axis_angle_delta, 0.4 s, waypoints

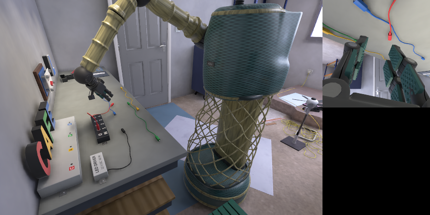R 777 -257 133, -42 -51 -75, 60 -77 19, 40. Base. Camera 865 716 516, -38 -80 -46, -90 44 -2

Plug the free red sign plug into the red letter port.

position: -1.5 -7.7 -3.8; rotation: -0.41 0.80 0.44 26.1
base: 0.0 0.0 0.0
